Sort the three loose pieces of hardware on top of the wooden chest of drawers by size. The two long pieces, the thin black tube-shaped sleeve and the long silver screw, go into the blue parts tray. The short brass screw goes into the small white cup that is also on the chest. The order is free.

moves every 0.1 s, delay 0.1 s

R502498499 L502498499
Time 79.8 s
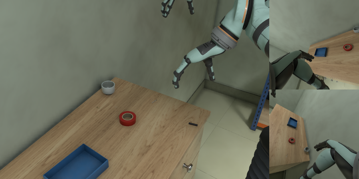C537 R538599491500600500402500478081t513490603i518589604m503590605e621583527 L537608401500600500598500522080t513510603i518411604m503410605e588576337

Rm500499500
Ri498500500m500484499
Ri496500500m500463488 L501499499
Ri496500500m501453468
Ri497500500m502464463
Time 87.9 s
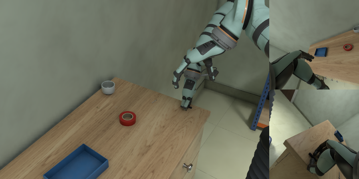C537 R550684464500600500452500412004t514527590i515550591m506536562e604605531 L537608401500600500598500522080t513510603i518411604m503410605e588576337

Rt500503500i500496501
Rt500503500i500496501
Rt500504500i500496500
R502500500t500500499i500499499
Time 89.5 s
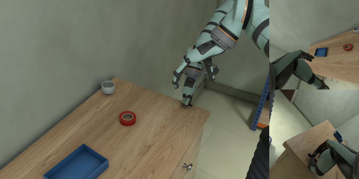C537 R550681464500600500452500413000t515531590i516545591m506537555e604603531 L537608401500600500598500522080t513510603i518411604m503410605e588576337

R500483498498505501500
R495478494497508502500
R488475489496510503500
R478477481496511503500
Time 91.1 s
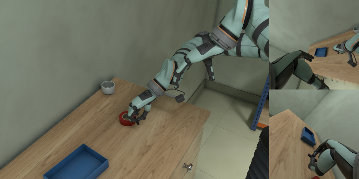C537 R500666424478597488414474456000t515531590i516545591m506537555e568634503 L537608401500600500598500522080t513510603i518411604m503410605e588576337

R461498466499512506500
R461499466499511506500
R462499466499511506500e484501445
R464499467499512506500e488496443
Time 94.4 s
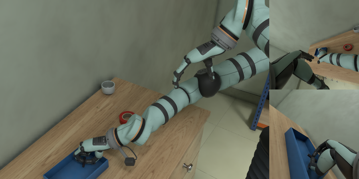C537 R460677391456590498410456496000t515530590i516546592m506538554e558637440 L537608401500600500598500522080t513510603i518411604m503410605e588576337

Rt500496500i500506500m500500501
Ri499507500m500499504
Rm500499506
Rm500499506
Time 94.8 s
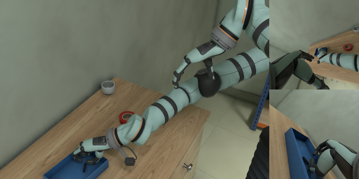C537 R460677391456590498410456496004t515527590i516550591m506537555e558637440 L537608401500600500598500522080t513510603i518411604m503410605e588576337

hold
Rm499500502
hold
Rm500500501
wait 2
R504489502500502499500t500498500i500502500
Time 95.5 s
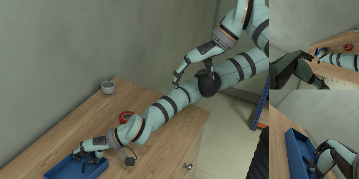C537 R460677391456590498410456496006t515526590i515553592m505536562e558637440 L537608401500600500598500522080t513510603i518411604m503410605e588576337

R506481506500505497500
R511478514500508496500
R518480521500509495500
R524484530500509494500e496507535
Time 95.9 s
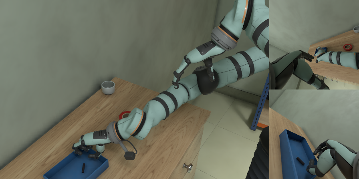C537 R462671394459591501409459502009t515524590i515555592m506536562e557637444 L537608400500600500598500522080t513510603i518411604m503410605e588576337

R528488538500510494500e499510540
R530493541500510494500
R530496541500510494500
R530498541499510494500
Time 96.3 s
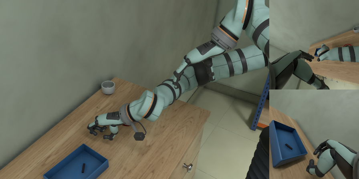C537 R473666410467594505407467516009t515524590i515555592m506536562e557642462 L537608401500600500598500522080t513510603i518411604m503410605e588576337

R530498540499511494500
R530498540499511494500e511513526
R530499540499510494500e512512526
R531499541499510494500e514514524
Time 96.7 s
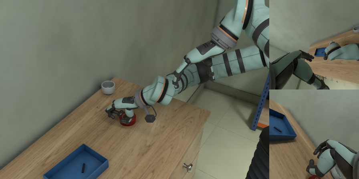C537 R486666428475597507408475530009t515524590i515555592m506536562e562649476 L537608401500600500598500522080t513510603i518411604m503410605e588576337

R531498541499511494500e515515522
R530498541499511494500
R530499540498510494500
R530499540498510494500
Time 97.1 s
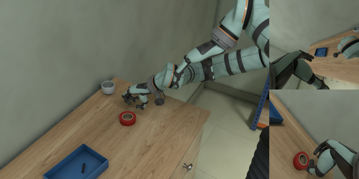C537 R499665446484598507412483544009t515524590i515555592m506536562e569656487 L537608401500600500598500522080t513510603i518411604m503410605e588576337

R530500540498511494500
R528502538498511494500e518506522
R526505535498510494500e516489536
R522506530497510495500e513478540
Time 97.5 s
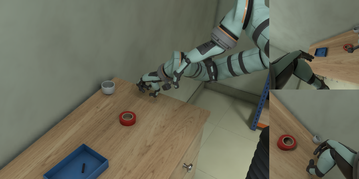C537 R512666463492600504419491558009t515524590i515555592m506536562e578662496 L537608401500600500598500522080t513510603i518411604m503410605e588576337

R518507524497509495500e511474535
R513507517498507496500e509480524
R509505511498505497500e506488513
R506503505499503498500e503495506
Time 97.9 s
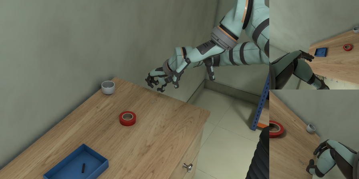C537 R520669474498600501426498567009t515524590i515555592m506536562e583652511 L537608401500600500598500522080t513510603i518411604m503410605e588576337

hold
hold
hold
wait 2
R501497498
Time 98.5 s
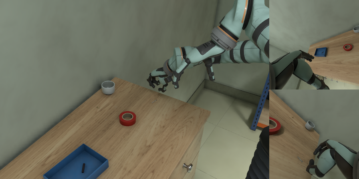C537 R521671476500600500428500569009t515524590i515555592m506536562e584651513 L537608401500600500598500522080t513510603i518411604m503410605e588576337

R500497498
hold
hold
hold
R500504497
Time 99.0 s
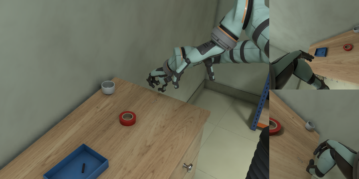C537 R521670475500600500428500569009t515524590i515555592m506536562e584651513 L537608401500600500598500522080t513510603i518411604m503410605e588576337

R499510496e500505497
R498514495e500503498
R497516495e501507496
R498517495500500501500e502510495
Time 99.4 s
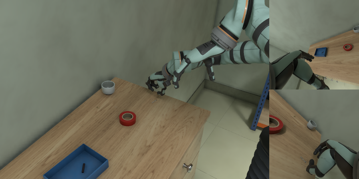C537 R520675474500600500428500569009t515524590i515555592m506536562e584652512 L537608401500600500598500522080t513510603i518411604m503410605e588576337

R500515496e503510495
R501512498
R501508499
R501505499
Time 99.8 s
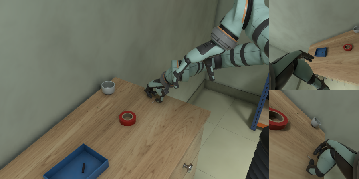C537 R518682473500600500428500569009t515524590i515555592m506536562e585656510 L537608401500600500598500522080t513510603i518411604m503410605e588576337

R501502499
hold
Ri499500501
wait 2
Rt500505501i500496501
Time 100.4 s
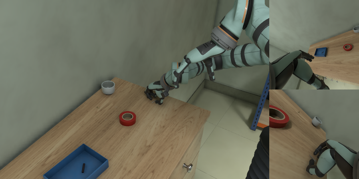C537 R518684473499600500428500569009t515524590i515555591m506536562e586657510 L537608401500600500598500522080t513510603i518411604m503410605e588576337

hold
R502499499t500504500i500495500
Ri500495501
R501498499
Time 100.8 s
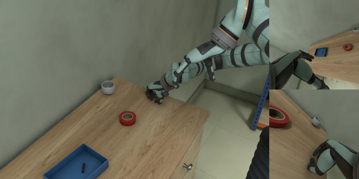C537 R518684473499600500428500569003t515528591i515551591m506536562e586657510 L537608401500600500598500522080t513510603i518411604m503410605e588576337

Rt500501500i501496500
R502499499t500502500i501495500
Rt500503500i501495500
Rt500504500
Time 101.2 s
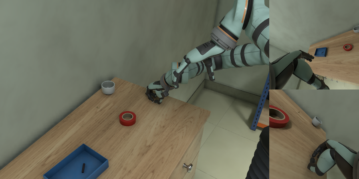C537 R518684473500600500428500569000t515530590i516545591m506536562e586657510 L537608401500600500598500522080t513510603i518411604m503410605e588576337

R501498499t500504500
Rt500504500
Rt500501499i500498499
R501499500t501502498i501496497m500500498
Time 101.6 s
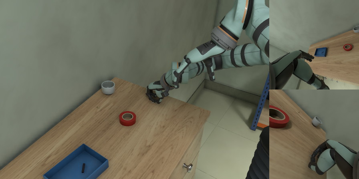C537 R518684473500600500428500569000t514533591i516543592m506536562e586657510 L537608401500600500598500522080t513510603i518411604m503410605e588576337

Rm500500497
Rt501504498i501495497
Ri500496498m500500497
hold
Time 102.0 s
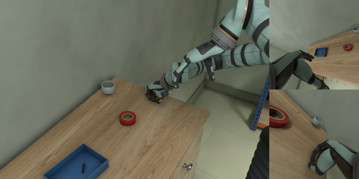C537 R518684473500600500428500569000t515532590i518542591m506536559e586657510 L537608401500600500598500522080t513510603i518411604m503410605e588576337

hold
R502494499m500500497
R502490499
R501488499
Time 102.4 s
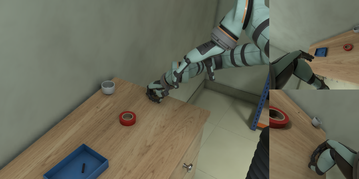C537 R518683473500600500428500569000t515532590i517542592m506536556e586656510 L537608401500600500598500522080t513510603i518411604m503410605e588576337

R501488499
R501486498501498501500m500501499
R500483497502494502500
R497479492503491503500
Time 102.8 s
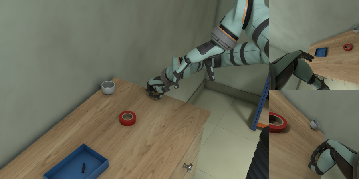C537 R518678473499600501426498568000t515532590i517542592m506537555e584654510 L537608401500600500598500522080t513510603i518411604m503410605e588576337

R492475486503489504500
R484476477503488504500
R478481469503488505500
R473487463503489505500
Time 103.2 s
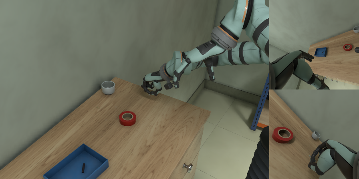C537 R512668465493600505416491554000t515532590i517542592m506537554e580651508 L537608401500600500598500522080t513510603i518411604m503410605e588576337

R471492460503488505500
R471496459502488506500
R471497459501488506500
R471498459501488506500
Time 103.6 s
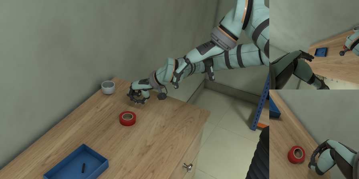C537 R500666451486599507410484540000t515532590i517542592m506537554e570651495 L537608401500600500598500522080t513510603i518411604m503410605e588576337

R471498459501487506500
R470498459501487507500
R470498459501488507500
R470498460500488507500
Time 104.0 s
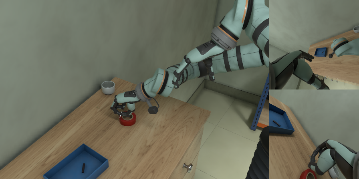C537 R486666433477597506405476523000t515532590i517542592m506537554e563647483 L537608401500600500598500522080t513510603i518411604m503410605e588576337

R471498460500487507500
R471498460500487506500e489484469
R471498460499488506500e490483466
R472498462499488507500
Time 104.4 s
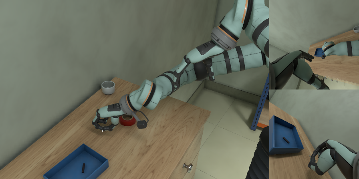C537 R471666413468595502405468503000t515532590i517542592m506537554e557642469 L537608401500600500598500522080t513510603i518411604m503410605e588576337

R474498465499488507500
R478498471499488506500 L502498499
R483499476499489506500
R488500483498491505500
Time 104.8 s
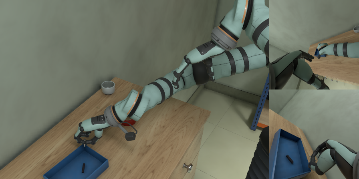C537 R459666399460592495409460487000t515533590i517542592m506537554e555635454 L537608401500600500598500522080t513510603i518411604m503410605e588576337

R493500489499494503500
R497499495499497502500
R501498498
hold
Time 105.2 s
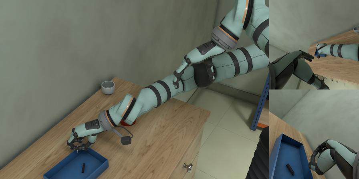C537 R456666394458590491412457480000t515533590i517542592m506537554e555632446 L537608401500600500598500522080t513510603i518411604m503410605e589576337

hold
hold
hold
R503498501
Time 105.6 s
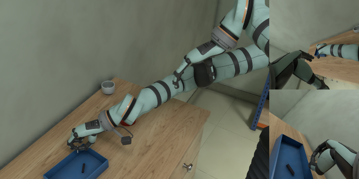C537 R456666394457590490412456481000t515533590i517542592m506537554e555633446 L537608401500600500598500522080t513510603i518411604m503410605e588576337

hold
R503498501
hold
hold
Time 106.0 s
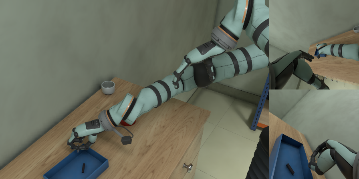C537 R456666394457590491412456481000t515533590i517542592m506537554e555633447 L537608401500600500598500522080t513510603i518411604m503410605e588576337

hold
R503507499
R504515499
R503518500
R502517500
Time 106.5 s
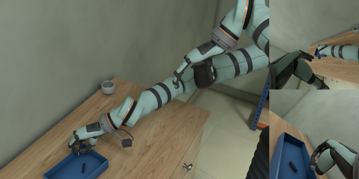C537 R456668394457590490412456481000t515533590i517542592m506537554e556634446 L537608401500600500598500522080t513510603i518411604m503410605e588576337

R503512500
R503506501t500502499
R503502500t500501500i500499499
Rt500499500i500501500
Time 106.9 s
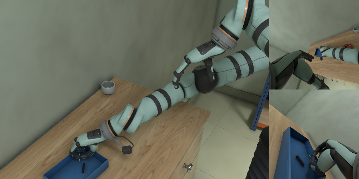C537 R456676394457590490412456481000t515533590i517542592m506537554e557636444 L537608401500600500598500522080t513510603i518411604m503410605e589576337

Rt500498500
Rt500497500i500502500
Rt500495500i499507500m500500502
Rt500493500i499510500m500499504
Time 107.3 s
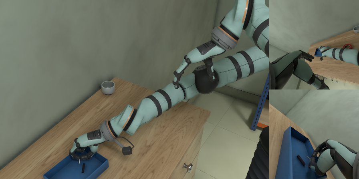C537 R456676394457590490412456481000t515531590i517543592m506537554e557636443 L537608401500600500598500522080t513510603i518411604m503410605e588576337

Rt500496500i499508500m500499506
Ri499504500m500500505
Rm500500504
hold
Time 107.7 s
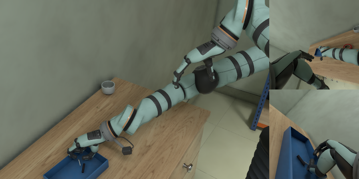C537 R456676394457590490412456481006t515526590i515553592m506536560e557636443 L537608401500600500598500522080t513510603i518411604m503410605e588576337

hold
R503489504501499498500t500499500i500502500
R504480508501498496500
R505478518501498495500
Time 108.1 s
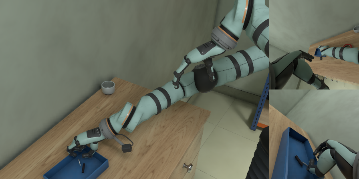C537 R456673395459591491412458479007t515525590i515554592m506536562e557636444 L537608400500600500598500522080t513510603i518411604m503410605e588576337

R505480528502498494500
R505485539502498493500e496493535
R506490547502498492500e498493538
R506493551502498492500e500495537
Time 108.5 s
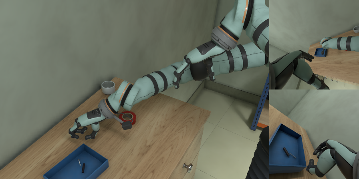C537 R457667406466594492409466476008t515525590i515555592m506536562e554633458 L537608401500600500598500522080t513510603i518411604m503410605e589576337

R506495551502498492500
R506497551502498492500
R506497550502498492500
R506498550502498492500
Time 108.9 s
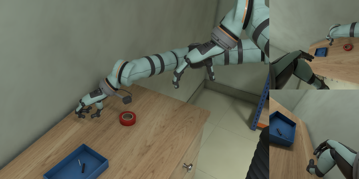C537 R460666429478597494407477473008t515525590i515555592m506536562e555632475 L537608401500600500598500522080t513510603i518411604m503410605e588576337

R506499550502499492500
R506501547502499493500
R505503543503498493500
R504505536503498493500
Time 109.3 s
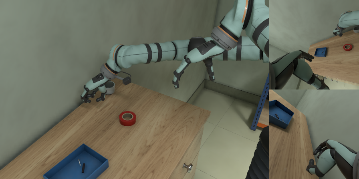C537 R462667453490599497405490470008t515525590i515555592m506536562e558630484 L537608401500600500598500522080t513510603i518411604m503410605e589576337

R504506527502498493500
R503506519502499495500
R503504512502500497500
R503501506
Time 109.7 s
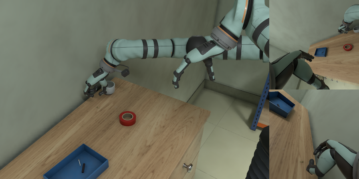C537 R463670464499600500406499467008t515525590i515555592m506536562e557629484 L537608401500600500598500522080t513510603i518411604m503410605e589576337

hold
hold
hold
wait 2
R502498498
